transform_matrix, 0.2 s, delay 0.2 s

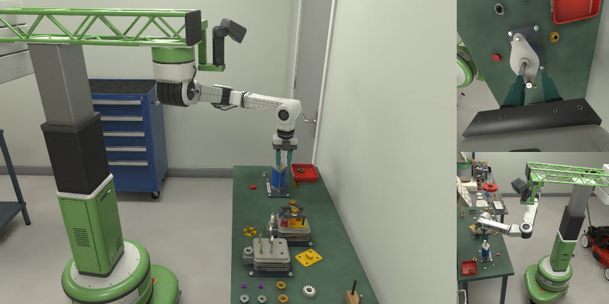R 717 186 148, 0 0 -100, 99 15 0, 35. Base. Camera 694 -1088 807, -15 89 -44, 99 17 0
matrix: -0.145 0.989 0.004 0.717 0.989 0.145 -0.002 0.186 -0.002 0.003 -1.000 0.148; gripper: 0.035
base: 0.000 0.000 0.000

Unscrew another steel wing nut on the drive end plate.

matrix: -0.142 0.990 0.000 0.729 0.990 0.142 -0.002 0.148 -0.002 0.000 -1.000 0.148; gripper: 0.036
